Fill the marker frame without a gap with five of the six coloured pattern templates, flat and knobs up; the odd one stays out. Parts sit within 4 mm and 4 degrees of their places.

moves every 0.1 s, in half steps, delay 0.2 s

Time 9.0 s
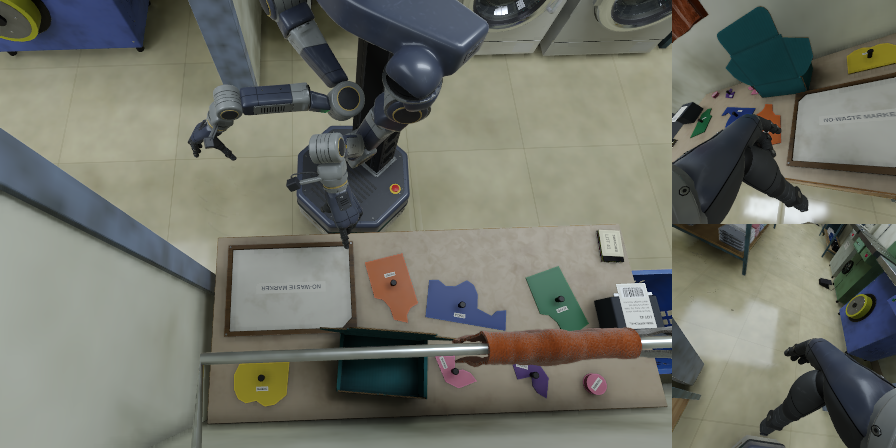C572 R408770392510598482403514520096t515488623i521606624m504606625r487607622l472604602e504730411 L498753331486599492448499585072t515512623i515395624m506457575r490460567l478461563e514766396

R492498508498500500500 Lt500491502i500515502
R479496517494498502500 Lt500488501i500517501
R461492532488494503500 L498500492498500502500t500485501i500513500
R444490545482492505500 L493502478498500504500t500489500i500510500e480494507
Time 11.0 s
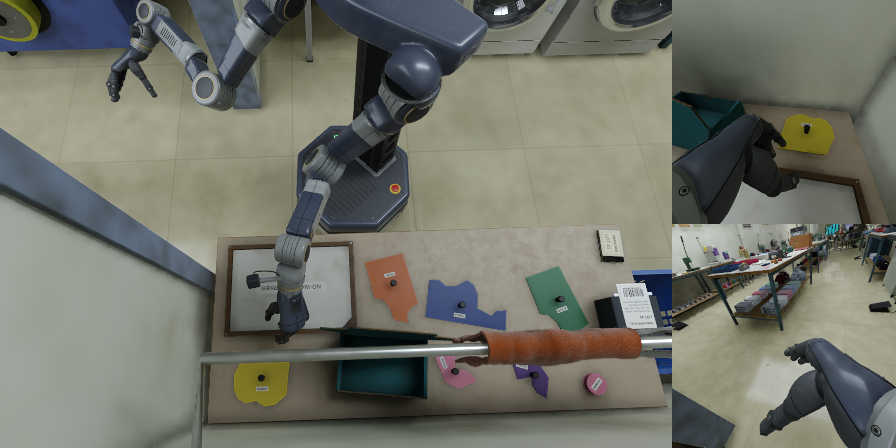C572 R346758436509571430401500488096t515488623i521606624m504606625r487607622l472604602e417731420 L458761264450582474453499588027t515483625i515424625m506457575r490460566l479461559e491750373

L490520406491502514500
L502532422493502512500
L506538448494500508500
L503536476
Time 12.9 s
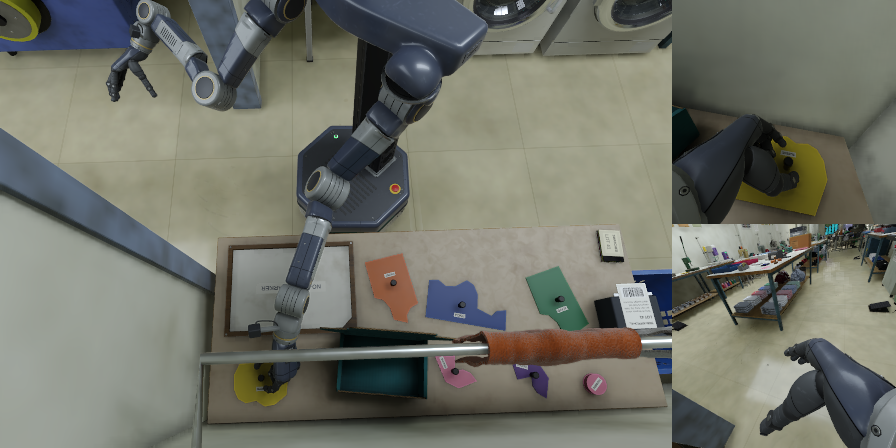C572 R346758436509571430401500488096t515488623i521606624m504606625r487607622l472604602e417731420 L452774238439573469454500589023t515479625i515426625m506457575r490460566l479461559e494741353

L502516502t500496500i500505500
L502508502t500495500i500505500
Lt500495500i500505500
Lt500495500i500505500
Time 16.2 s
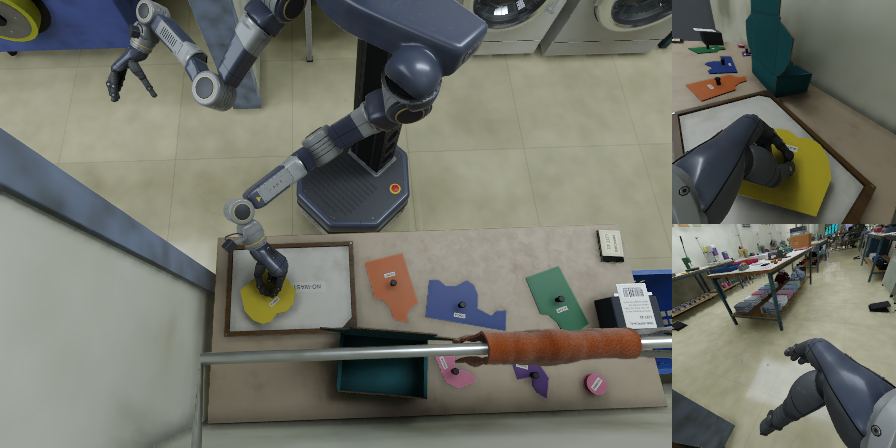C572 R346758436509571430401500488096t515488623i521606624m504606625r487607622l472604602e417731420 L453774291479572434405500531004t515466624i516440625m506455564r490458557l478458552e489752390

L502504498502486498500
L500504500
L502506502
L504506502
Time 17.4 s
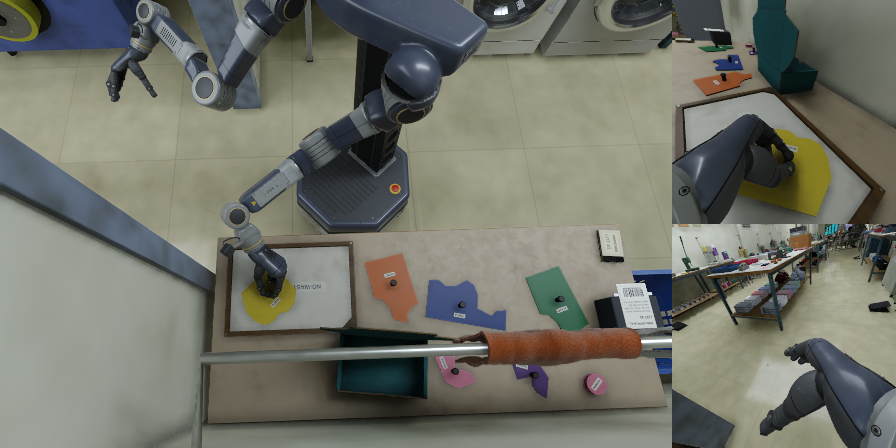C572 R346758436509571430401500488096t515488623i521606624m504606625r487607622l472604602e417731420 L452777291483573434403501525004t515466624i516440625m506455564r490458557l478458552e488750388

hold
L504500500
L504502500
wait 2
L502500500t500496499i500504499
L502498500t499500500i500500501
L502496500t500502500i500498500
L502492500t500503500i500498500
L502480500t500504500i500497499
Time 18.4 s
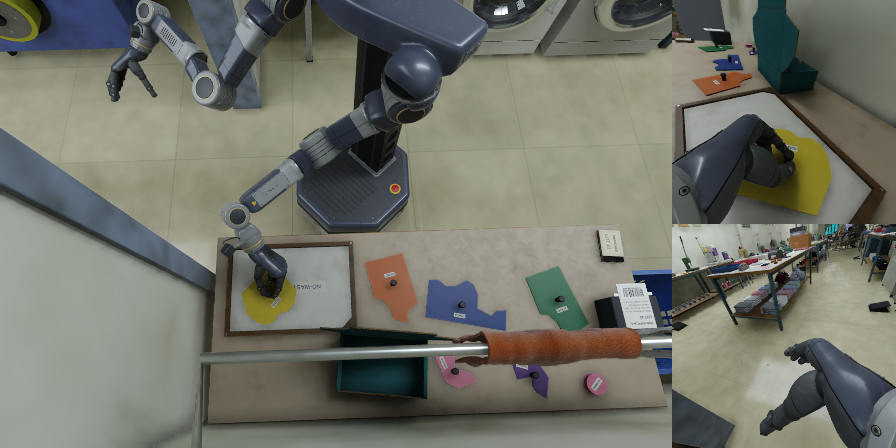C572 R346758436509571430401500488096t515488623i521606624m504606625r487607622l472604602e417731420 L453777291483573434403501525005t515467624i515439626m506455564r490458557l478458552e488750388

L504470500500502500500t500508500i500492500m500500502r500500502l500500502e492490506
L504474500500514500500t500513500i500487500m500501505r500500503l501502503
L504484500500526500500m500500504r500500504l500501502
L506492500500532500500m500500506r500502506l501502503
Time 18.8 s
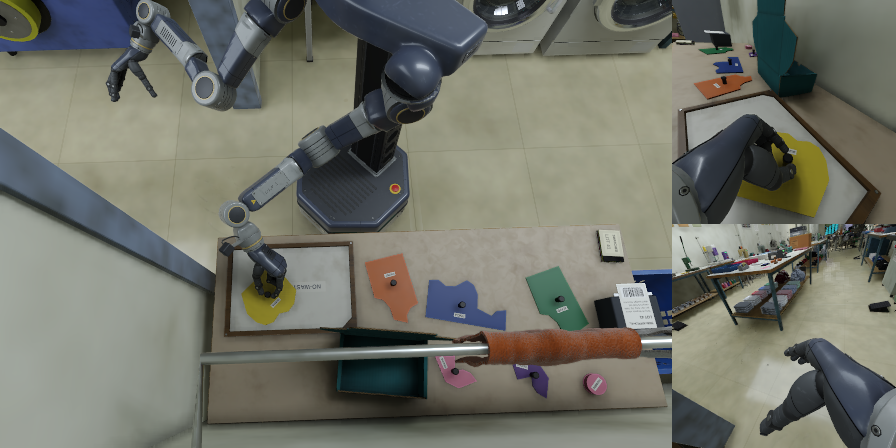C572 R346758436509571430401500488096t515488623i521606624m504606625r487607622l472604602e417731420 L453774291483573434403501526012t515471624i516435625m506455565r490458558l478458553e487749389

L508494498500536500500m500500505r500502504l501502503
L508494498500538500500r500502503
L506494498500538500500m500501502r500500502l500500502
L506494498500538500500
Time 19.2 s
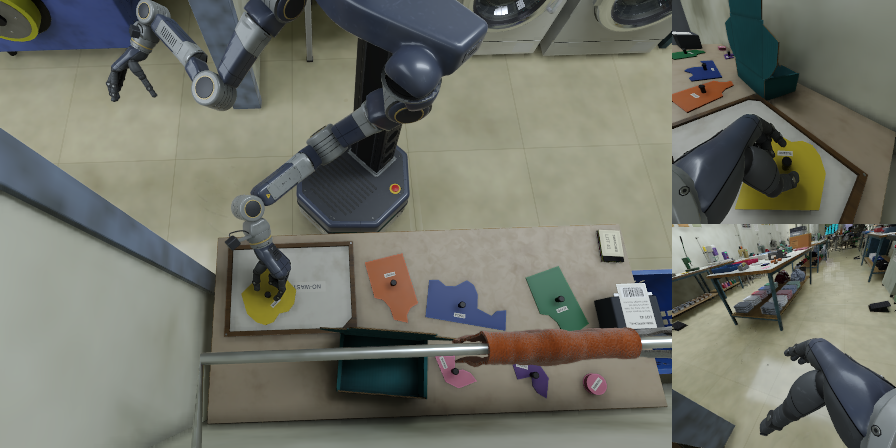C572 R346758436509571430401500488096t515488623i521606624m504606625r487607622l472604602e417731420 L453771291468574440412501547027t515482624i515424625m506456572r490460564l479461557e494755393

L506496498500540498500m500500501
L504496498500540498500l500500501
L506494498500538500500
L506494498500538500500
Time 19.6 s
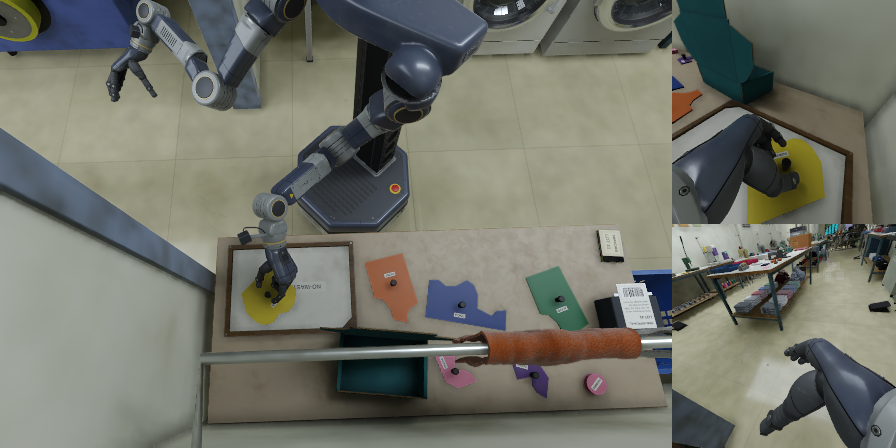C572 R346758436509571430401500488096t515488623i521606624m504606625r487607622l472604602e417731420 L453770291453574452430501571027t515482624i515424625m506457574r490460566l478461559e502761394

L504494496500538500500
L504494496500538500500
L504494498500538500500
L504494498500538500500
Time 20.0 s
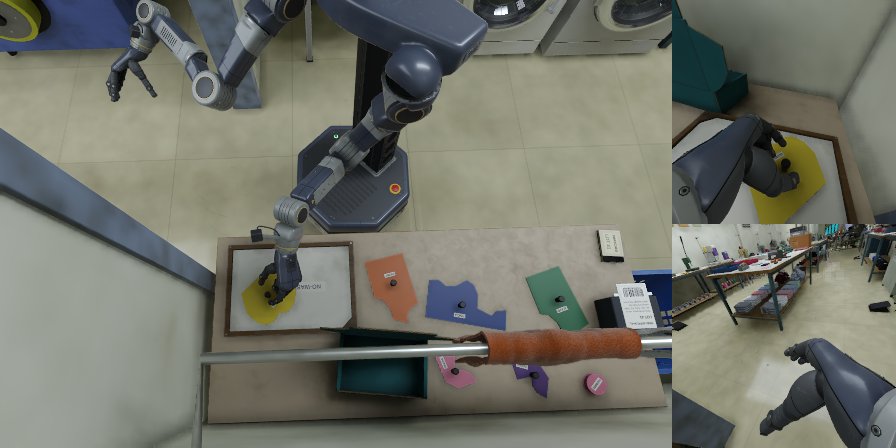C572 R346758436509571430401500488096t515488623i521606624m504606625r487607622l472604602e417731420 L453769291441574468454501589028t515482624i515424625m506456574r490460566l478461559e509764393

L504494496500540500500
L502496496502540498500
L502496496502538498500
L502494496500538500500
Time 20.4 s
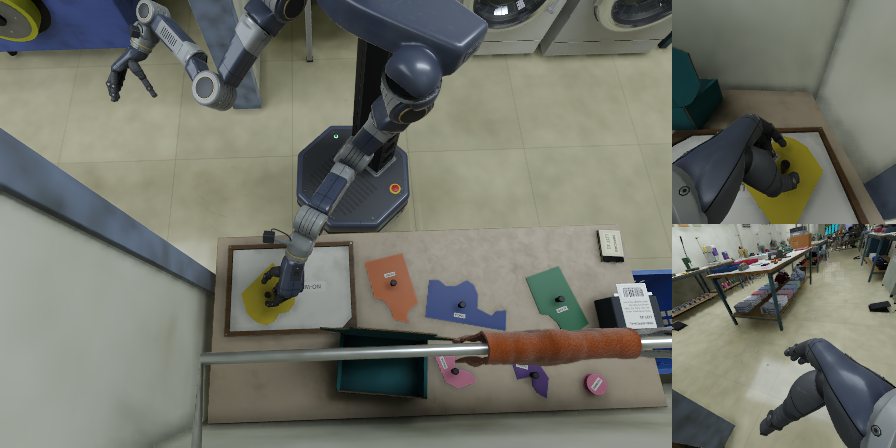C572 R346758436509571430401500488096t515488623i521606624m504606625r487607622l472604602e417731420 L453768291435574487482501598028t515482624i515424625m506456574r490460566l478461559e512765388

L502494498500540500500
L500494498500540500500
L502494496500538500500
L502494496500538500500
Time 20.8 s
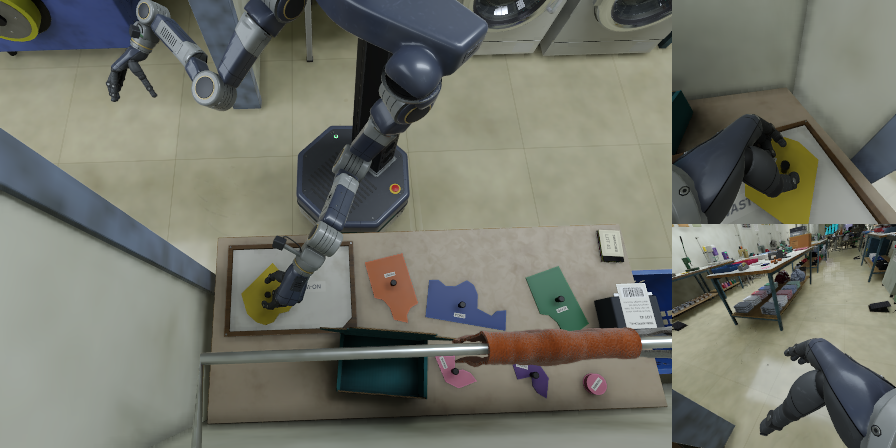C572 R346758436509571430401500488096t515488623i521606624m504606625r487607622l472604602e417731420 L453767291435575507511501599028t515482624i515424625m506456574r490460566l478461559e510763381

L500494496500538500500e478476451
L502494496500538500500
L502496496500538500500
L502500496500534500500
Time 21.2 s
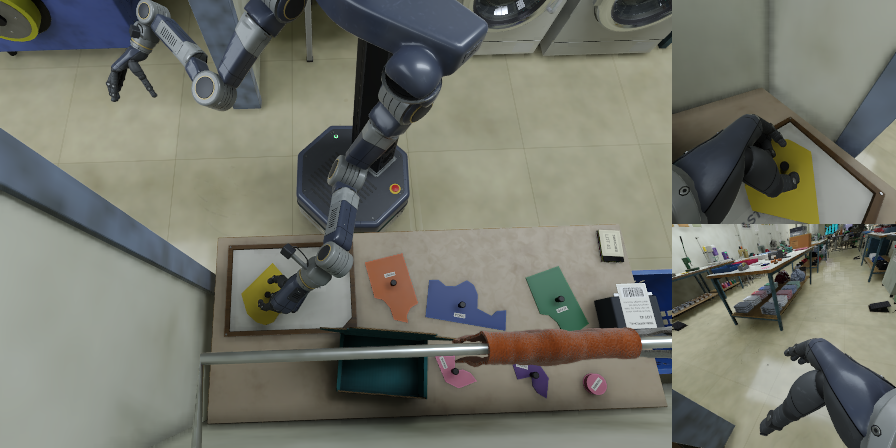C572 R346758436509571430401500488096t515488623i521606624m504606625r487607622l472604602e417731420 L453766290439575526540500592028t515482624i515424625m506456574r490460566l478461559e506759371

L502508496500530498500
L504518496500518500500
L506526496500506500500
L504520498
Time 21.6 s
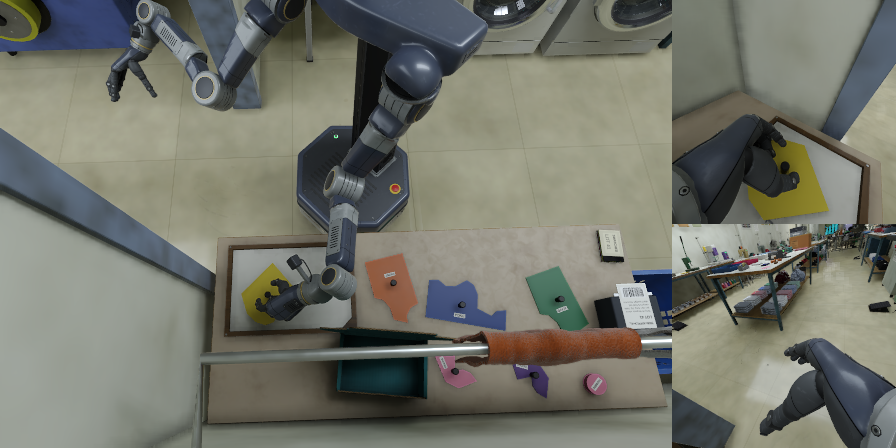C572 R346758436509571430401500488096t515488623i521606624m504606625r487607622l472604602e417731420 L453767290450575542564500577028t515482624i515424625m506456574r490460566l478461559e504754359

hold
hold
L502500502
hold
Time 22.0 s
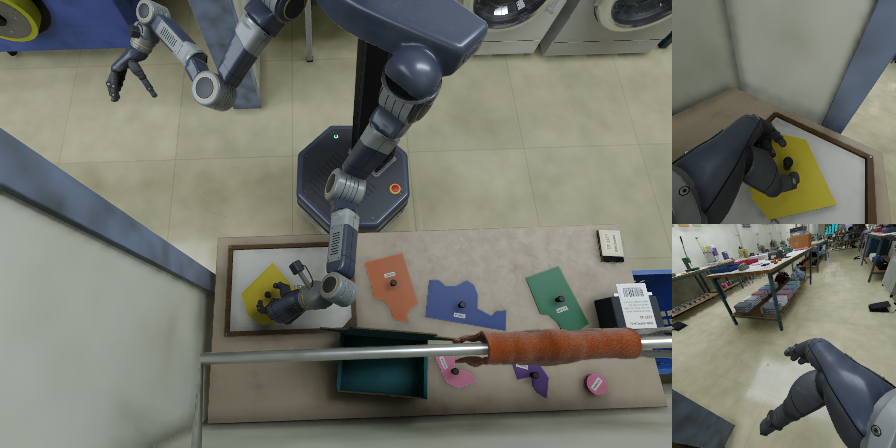C572 R346758436509571430401500488096t515488623i521606624m504606625r487607622l472604602e417731420 L454770289450576543565500576028t515482624i515424625m506456574r490460566l478461559e505754359

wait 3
L500498500
hold
hold
L502498502
hold
hold
L498510502t500495500i500505500
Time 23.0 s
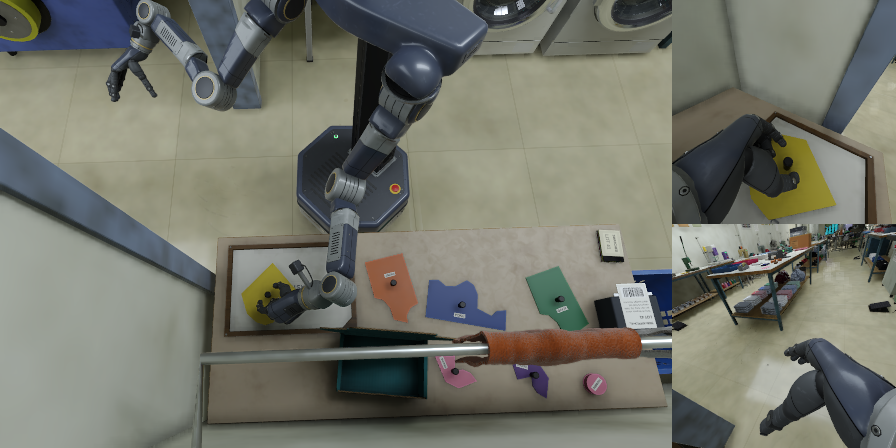C572 R346758436509571430401500488096t515488623i521606624m504606625r487607622l472604602e417731420 L454770289450576542565500576028t515482624i515424625m506456574r490460566l478461559e505754359

L496522502
L496526502t500495500i500505500
L500522502t500496500i500505500
L502516500t500496500i500505500
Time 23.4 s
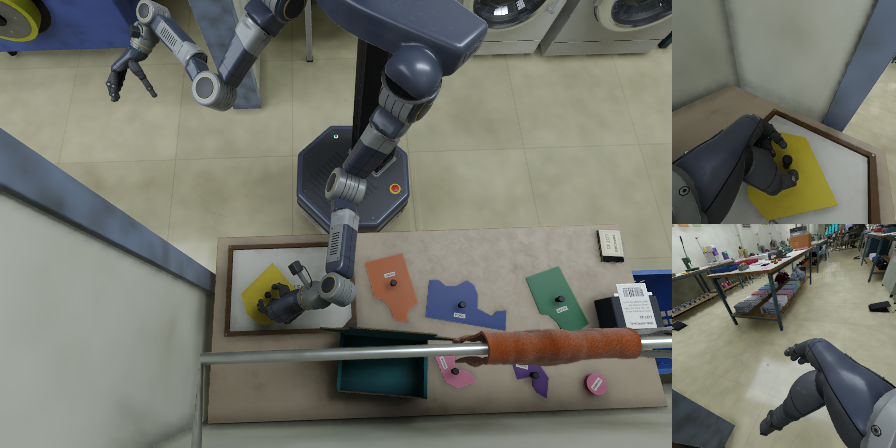C572 R346758436509571430401500488096t515488623i521606624m504606625r487607622l472604602e417731420 L453774289450575543565500576021t515478624i516429626m506456574r490460566l478461559e506755360

L502508500t500496500i500505500
L502502500t500496500i500505500
L502500502t500496500i500505500
L502500502t500496500i500505500
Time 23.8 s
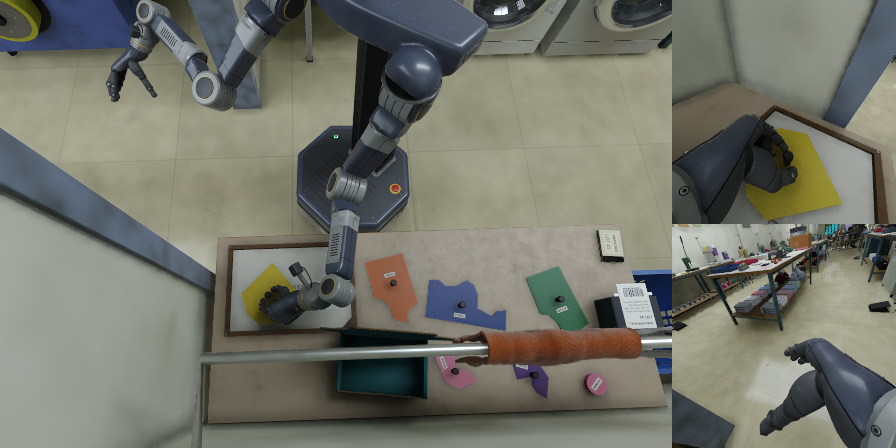C572 R346758436509571430401500488096t515488623i521606624m504606625r487607622l472604602e417731420 L453777289450575543565500576013t515474624i516434626m506456574r490460566l478461559e506755361

Lt500496500i500506500
Lt499496500i500506500
Lt500496500i501506500
Lt500498499i501503499
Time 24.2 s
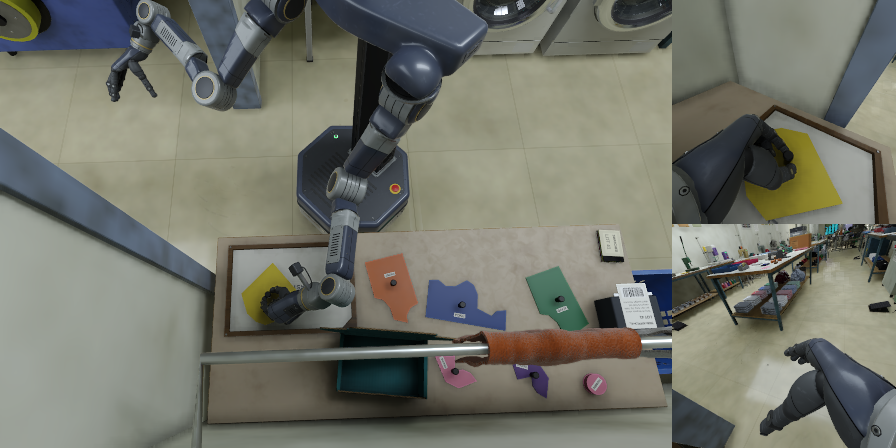C572 R346758436509571430401500488096t515488623i521606624m504606625r487607622l472604602e417731420 L453777289450576543565500576007t515469624i516440626m506456574r490460566l478461559e506756361

Lt500494498i501507497m500500498r500500499l501499499
L502496500t501492498i501508497m500500497r500500497l501499497
L502482500t501492498m500500497
L502468502500498500500m500500497r500500497l501500497
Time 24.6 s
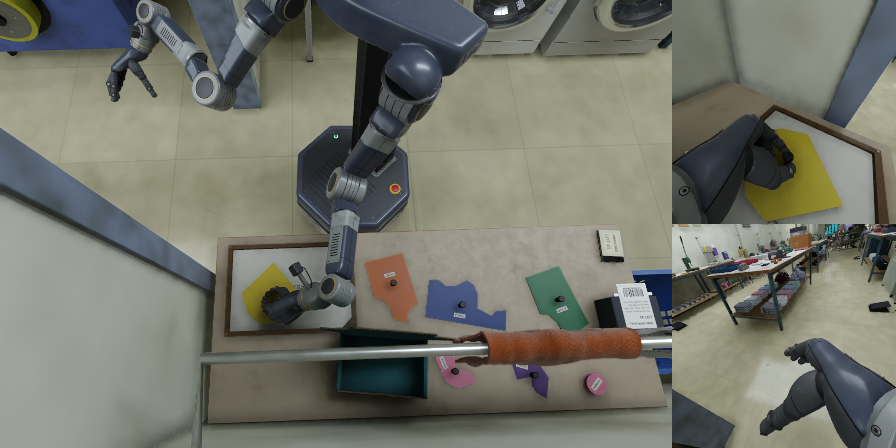C572 R346758436509571430401500488096t515488623i521606624m504606625r487607622l472604602e417731420 L453777289450576543565500576005t515469624i516442625m507456573r490459565l479461559e506756361

L504462502500490500500m500500497r500500497l500500498
L506462502500480502500m500500497l500500498
L508472502500472502500m500500497r500500497l500500498
L508482504500466500500
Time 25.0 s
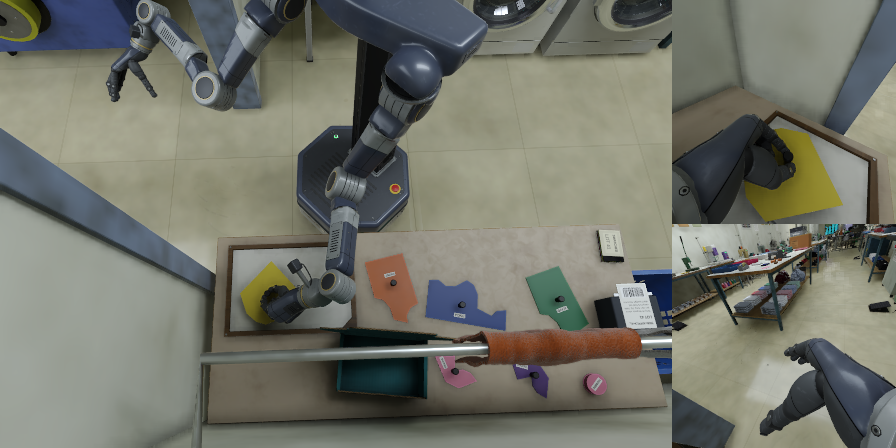C572 R346758436509571430401500488096t515488623i521606624m504606625r487607622l472604602e417731420 L453770289447575538558500581004t515468624i516442626m507456569r490460561l479460555e505756363

L510486504500464500500m500500497r500499498l500499498
L510488502500464500500
L510490502500462500500e502514542
L512492501500462500500m500500499r500499499l500499499
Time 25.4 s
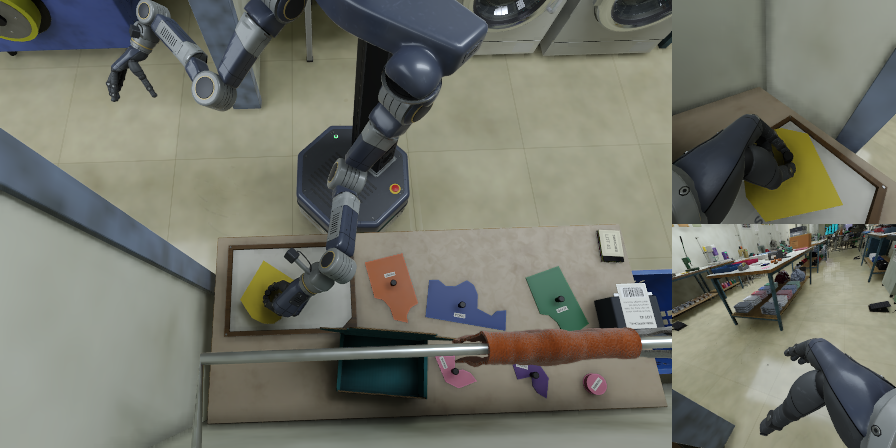C572 R346758436509571430401500488096t515488623i521606624m504606625r487607622l472604602e417731420 L455767289439575525538500593004t515468624i516442626m507456566r490459559l478460553e506759369

L512492501500464500500
L512492501500464500500
L512494501500464500500
L512496501500462500500
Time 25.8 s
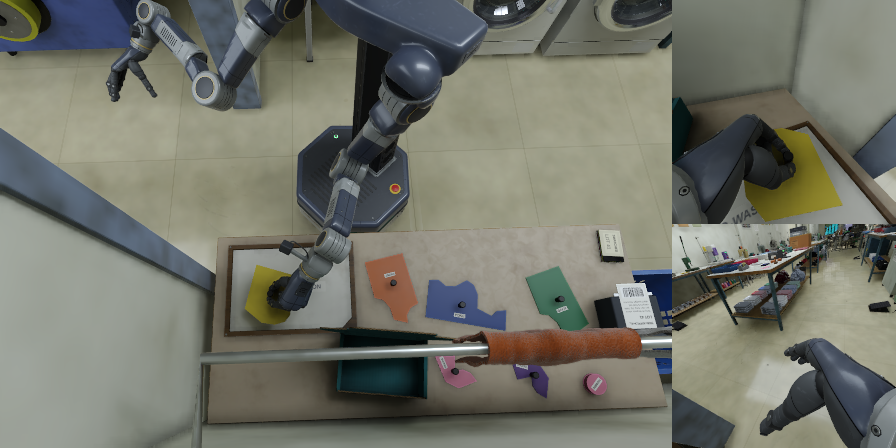C572 R346758436509571430401500488096t515488623i521606624m504606625r487607622l472604602e417731420 L457765288435576504506500600005t515468624i516442626m507456565r490458558l478459552e509763380

L512496501500462500500
L512496501500464500500
L512496501500464502500
L512496499500462502500
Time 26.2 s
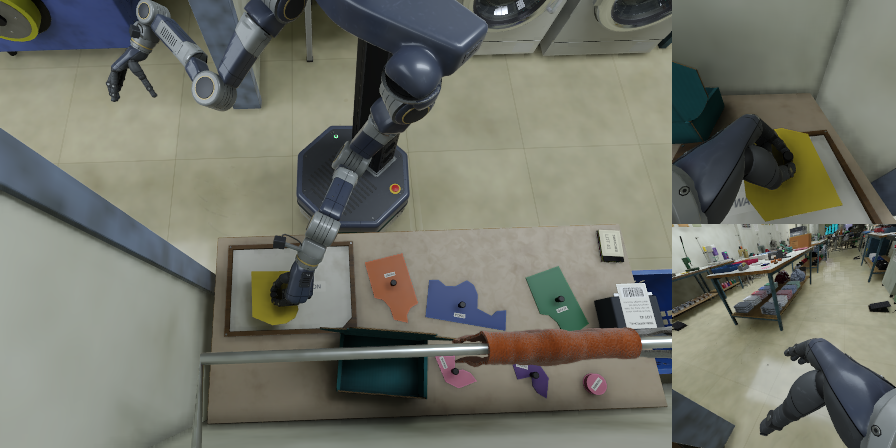C572 R346758436509571430401500488096t515488623i521606624m504606625r487607622l472604602e417731420 L460764288436576486478500598005t515468624i516442626m507456565r490458558l478459552e510764386

L512498499500462500500
L510500502500462500500
L510500502500462500500
L512500499500464500500
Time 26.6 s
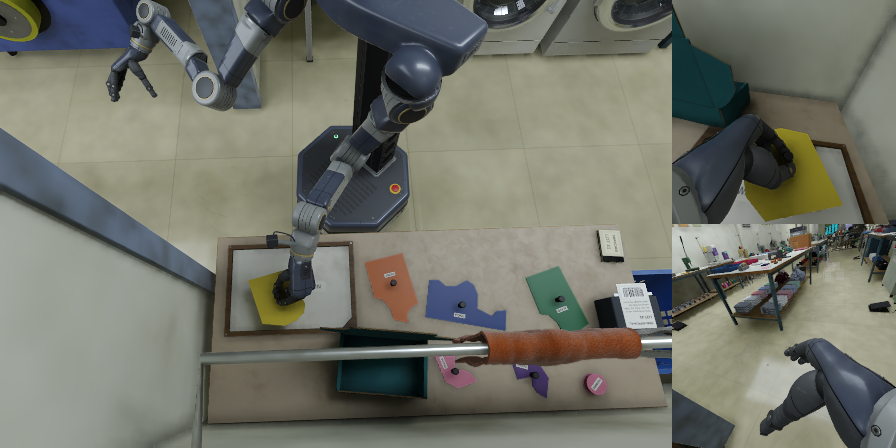C572 R346758436509571430401500488096t515488623i521606624m504606625r487607622l472604602e417731420 L462764287442575470454500589005t515468624i516442626m507456565r490458558l478459552e509764389

L512500499500464500500
L512500499500462500500
L510500500500462500500
L510500498502462500500
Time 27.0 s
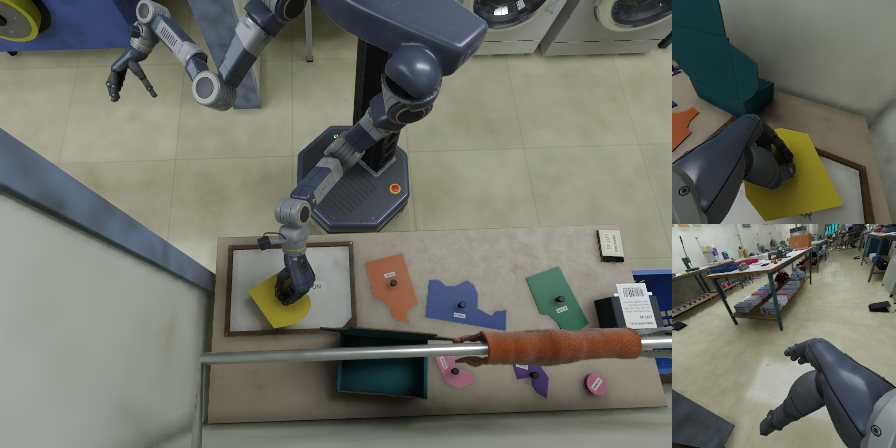C572 R346758436509571430401500488096t515488623i521606624m504606625r487607622l472604602e417731420 L464765286452575454431500572005t515468624i516442626m507456565r490458558l478459552e505762391

L510500498502462500500
L510502498500464500500e464474494
L510504500500464500500t502493498
L510504500500462500500
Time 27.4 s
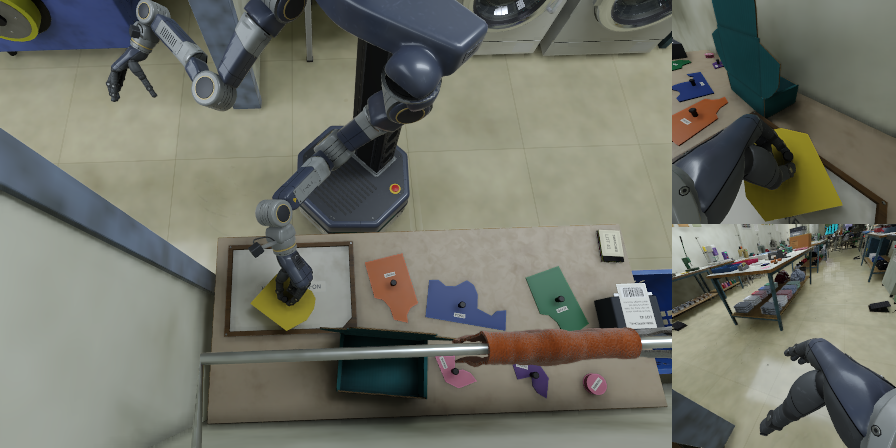C572 R346758436509571430401500488096t515488623i521606624m504606625r487607622l472604602e417731420 L467765285468576443413500550005t515468624i516442626m507456565r490458558l478459552e498758391

L508504498500462500500
L508506498500464500500
L508508498500464500500
L508508498500464500500
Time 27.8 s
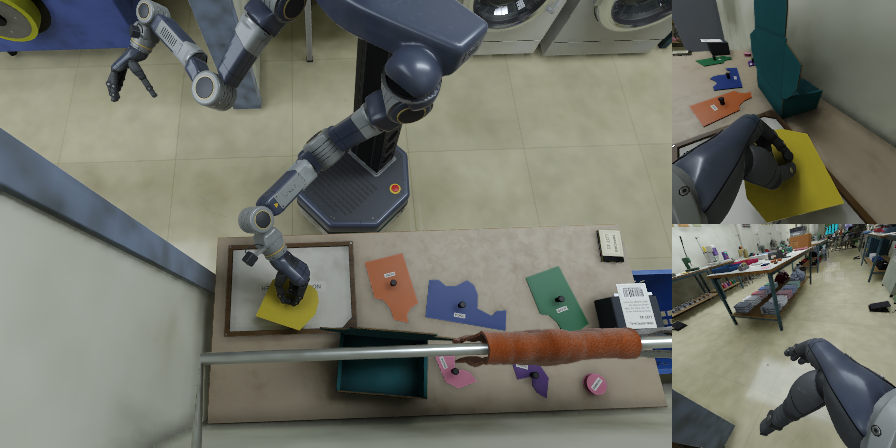C572 R346758436509571430401500488096t515488623i521606624m504606625r487607622l472604602e417731420 L469766285485576436403500523005t516468624i516442626m507456565r490458558l478459552e490752388

L506510498500466502500
L506516500500472502500
L506524500500484500500
L504528500500494500500
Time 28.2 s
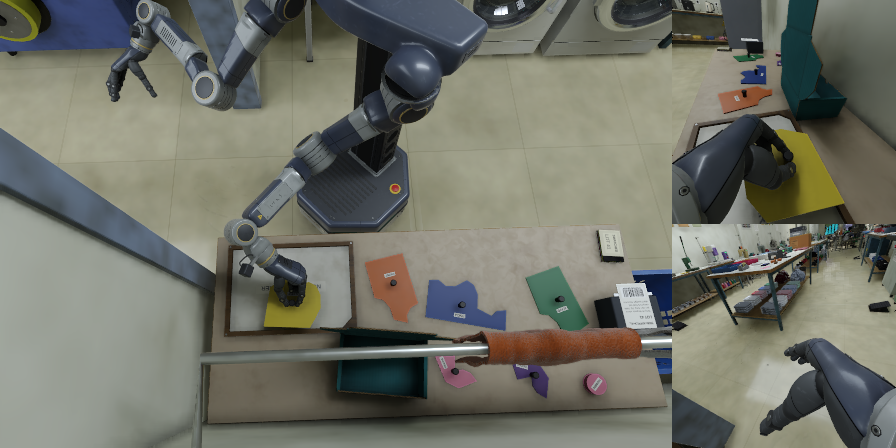C572 R346758436509571430401500488096t515488623i521606624m504606625r487607622l472604602e417731420 L471769284504575434400500494005t516468624i516442626m507456565r490458558l478459552e484745380

L502518500
hold
hold
hold
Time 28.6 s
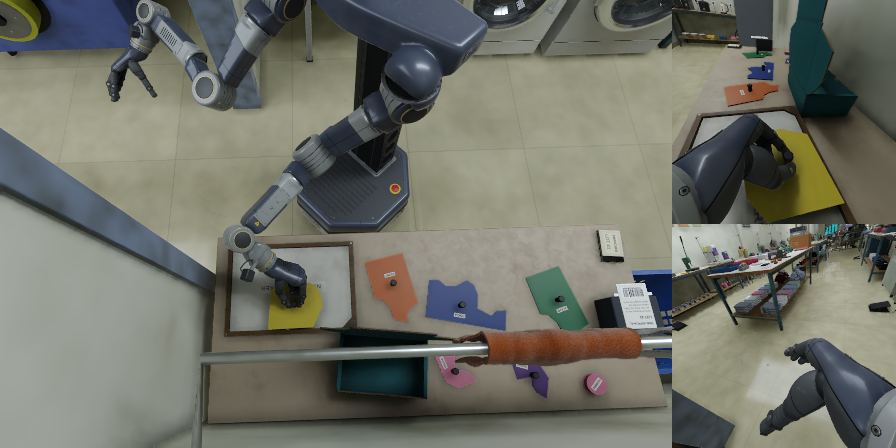C572 R346758436509571430401500488096t515488623i521606624m504606625r487607622l472604602e417731420 L471773284506575434400500491005t516468624i516442626m507456565r490458558l478459552e484745379

Lt500493498
hold
Lt499492498
hold
hold
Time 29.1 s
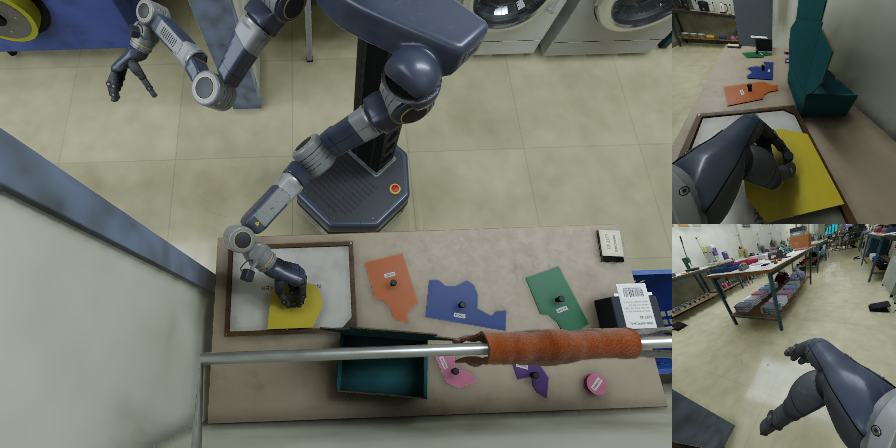C572 R346758436509571430401500488096t515488623i521606624m504606625r487607622l472604602e417731420 L471773284506575435400500492005t515468624i516442626m507456565r490458558l478459552e484745379

hold
hold
hold
hold
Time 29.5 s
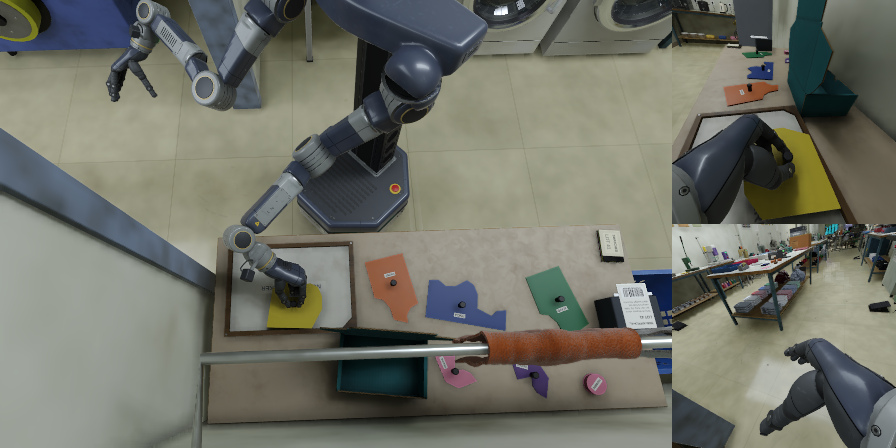C572 R346758436509571430401500488096t515488623i521606624m504606625r487607622l472604602e417731420 L471773284506575435400500492004t514468624i516442626m507456565r490458558l478459552e484745379

L502504500500492504500
L502506498502486506500
L502506498
L504506500
L504506502
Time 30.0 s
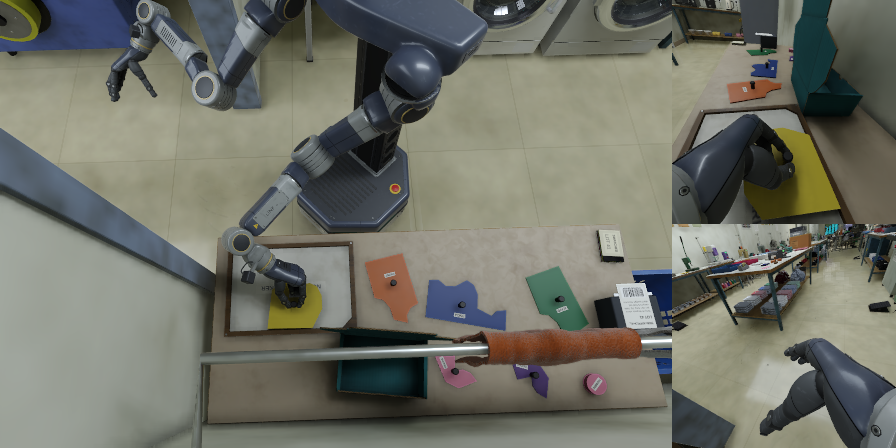C572 R346758436509571430401500488096t515488623i521606624m504606625r487607622l472604602e417731420 L471774283508576436401498486004t514468624i516442626m507456565r490458558l478459552e483743376

L502506502
L502506502
L502506500
L502506500
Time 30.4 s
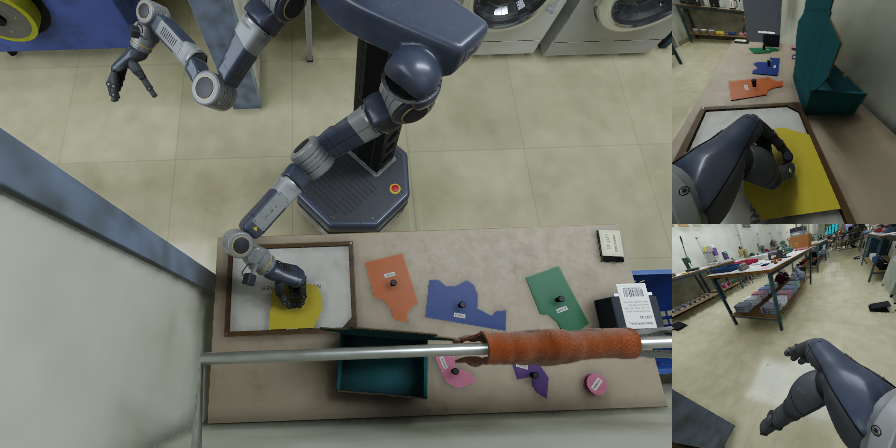C572 R346758436509571430401500488096t515488623i521606624m504606625r487607622l472604602e417731420 L471776284508576436401498485004t514468624i516442626m507456565r490458558l478459552e483743376

hold
hold
hold
hold
hold
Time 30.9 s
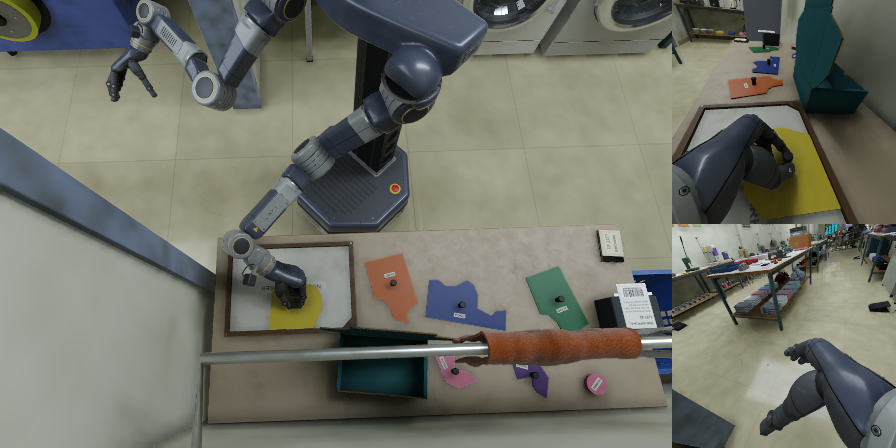C572 R346758436509571430401500488096t515488623i521606624m504606625r487607622l472604602e417731420 L471777284508576436401498486004t514468624i516442626m507456565r490458558l478459552e483743376

L504502500
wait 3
Lt501496499i501504499
L502498502t499500500i500501500
Lt500502500i500498500
L502494500t500503500i500497500
L502478500t500504500i499496500
L506462500500498500500t500507500i499491500m500500502r500500502l500500501e488486501
L528450501500494500500t500513500i499485499m500499504r500501505l501502503e490490504
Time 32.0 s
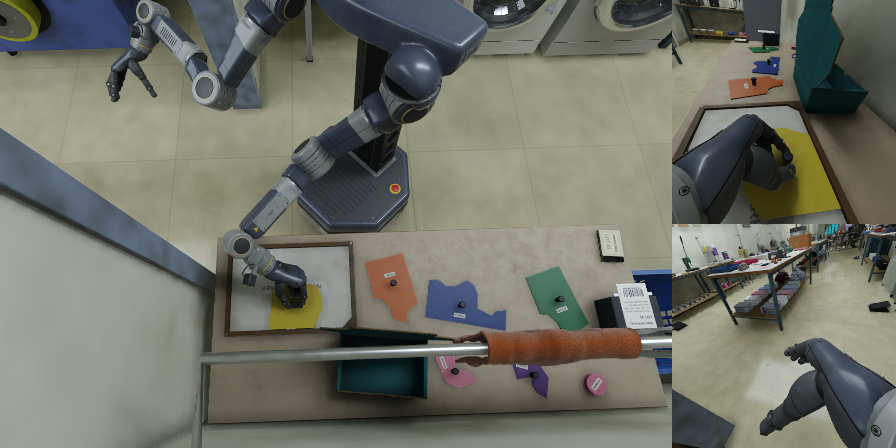C572 R346758436509571430401500488096t515488623i521606624m504606625r487607622l472604602e417731420 L471776284508576436401498486008t514471624i516440626m507456565r490458558l478459552e483743376

L552446504500490500500t501509500m500500504r500500504l500501503
L580458504498484500500i500492500m500500504r500500503l501502503
L602476503498482500500m499501505r500500502l501502503
L610488503500480498500t500501500r500500502l501501503
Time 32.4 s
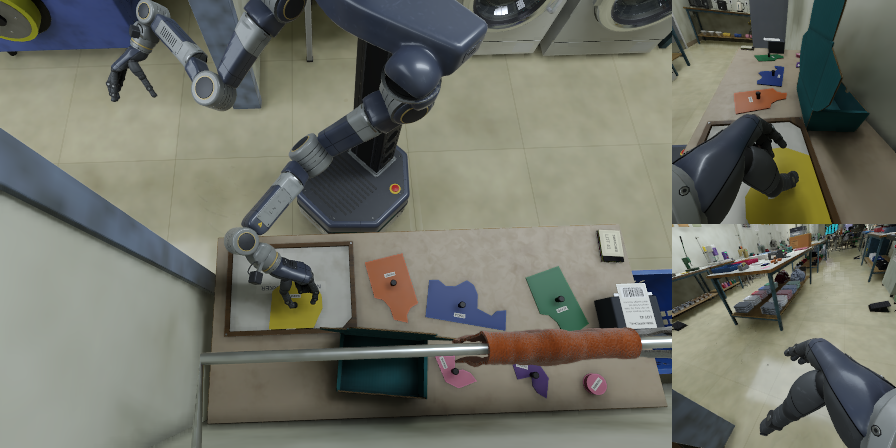C572 R346758436509571430401500488096t515488623i521606624m504606625r487607622l472604602e417731420 L482765284513576436402498478027t515482624i515425625m507456569r490458562l478460555e483743378

L612494505500478498500m500500503r500500502
L612498505500478498500e520518493
L610500503500480498500m500500501r500501501l500500502e518514491
L610500503500480500500r500501501
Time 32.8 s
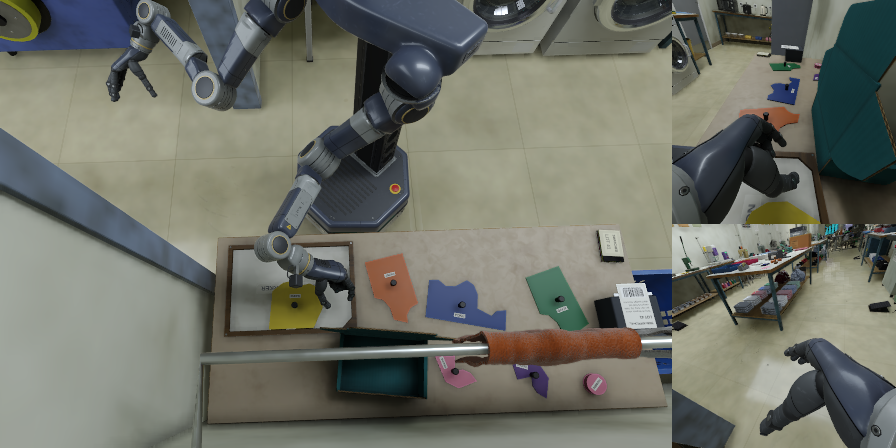C572 R346758436509571430401500488096t515488623i521606624m504606625r487607622l472604602e417731420 L504763285522576439406498465028t515483624i515424626m506456573r490459564l479461558e487748378

L610500505500480500500
L610500505500480498500
L610502505500480498500
L610502505500480500500
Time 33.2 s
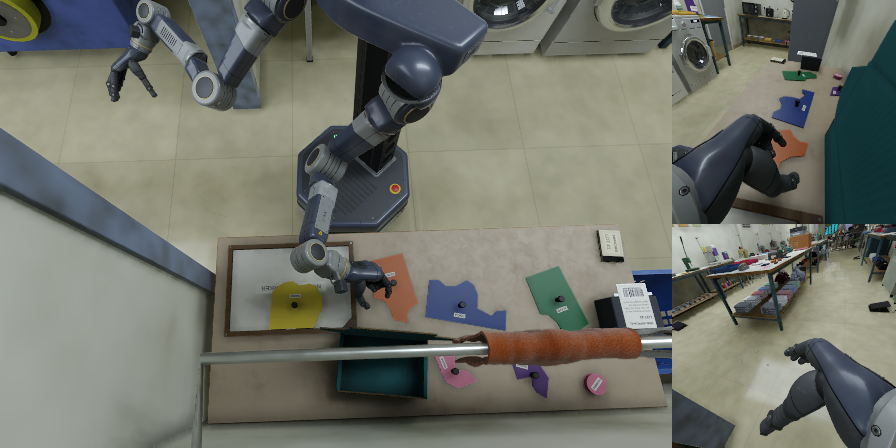C572 R346758436509571430401500488096t515488623i521606624m504606625r487607622l472604602e417731420 L531763286532576443414499450028t515483624i515424626m506456574r490460566l479461560e493752374

L610500503500480500500
L610500503500478498500e514496461
L610500503498480498500e516494457
L610500505498480498500e522494455
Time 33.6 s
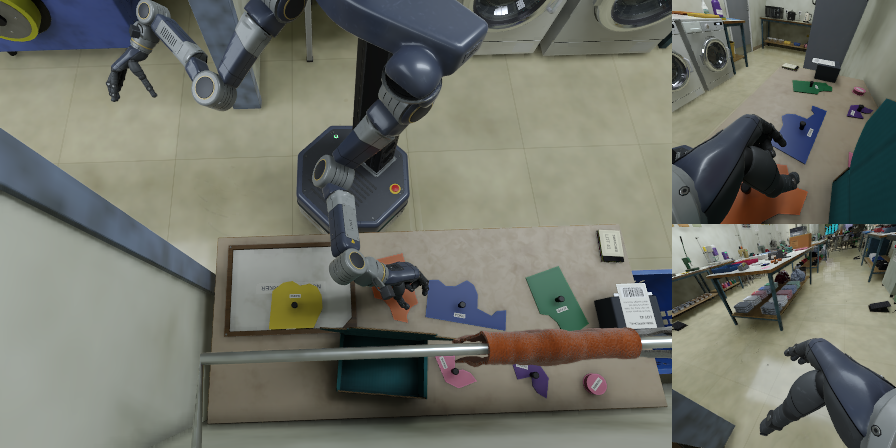C572 R346758436509571430401500488096t515488623i521606624m504606625r487607622l472604602e417731420 L556764286541576449423500437028t515483624i515424626m506456574r490460566l479461560e498753366

L610500505500480498500
L608500505500480500500
L610500505500480500500
L610500503500480498500
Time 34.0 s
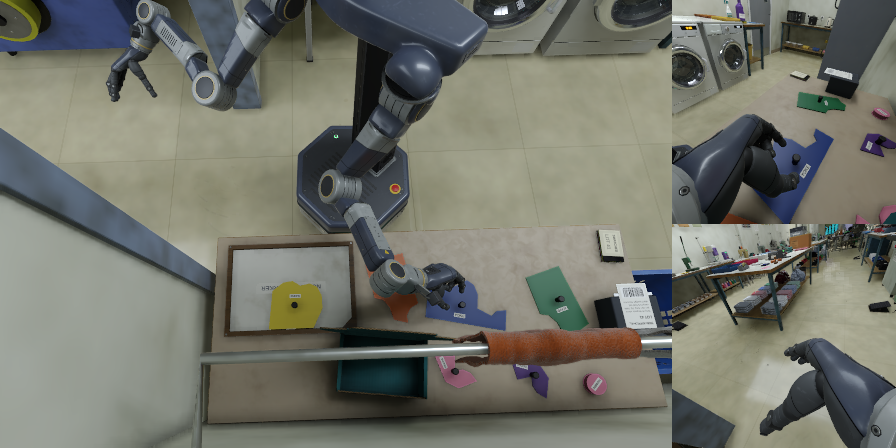C572 R346758436509571430401500488096t515488623i521606624m504606625r487607622l472604602e417731420 L578764287548575455432500427028t515483624i515424626m506456574r490460566l479461560e502751358

L610500505500480498500
L608500505498480498500
L608500503498480498500e557470443
L610500503500482500500
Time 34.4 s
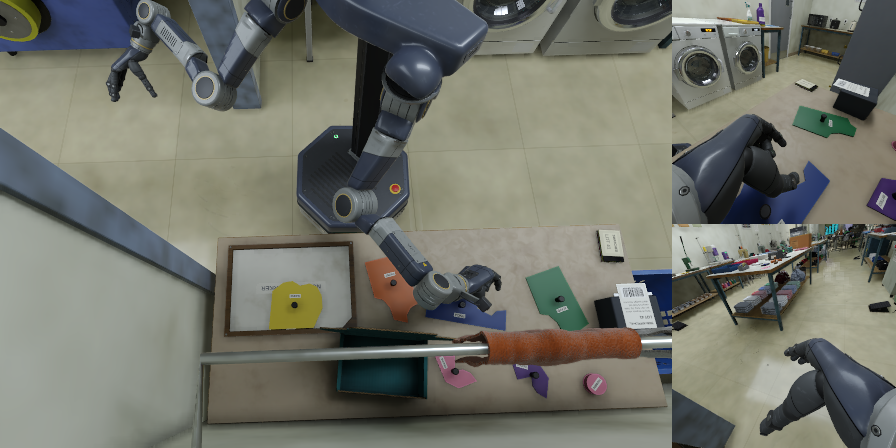C572 R346758436509571430401500488096t515488623i521606624m504606625r487607622l472604602e417731420 L606764288556575464446500416028t515483624i515424626m506456574r490460566l479461560e515747342

L610500505500482500500
L608504505498480498500
L606508505498480498500
L598514503500484498500
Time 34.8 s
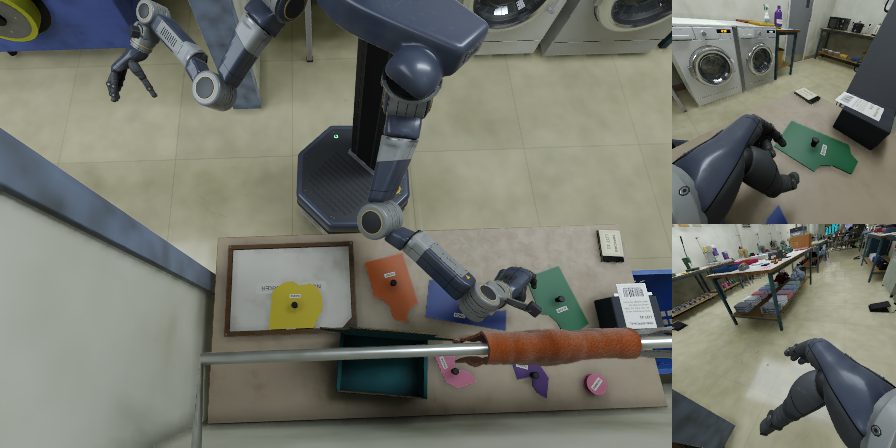C572 R346758436509571430401500488096t515488623i521606624m504606625r487607622l472604602e417731420 L627765289560575472457500410028t515483624i515424626m506456574r490460566l479461560e527741333

L584520504500488498500
L556524503500492500500
L526526501
L508516500
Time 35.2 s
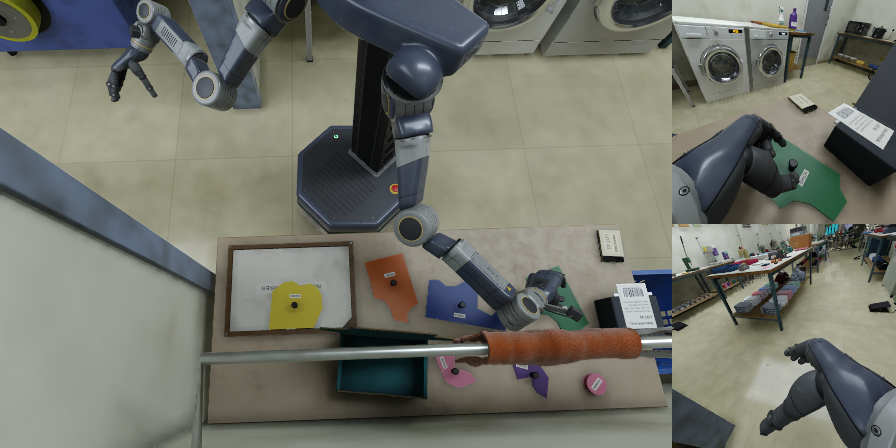C572 R346758436509571430401500488096t515488623i521606624m504606625r487607622l472604602e417731420 L649770289564574480469501405028t515483624i515424626m506456574r490460566l479461560e551732327

L502506502
hold
L500500502498500500500
hold
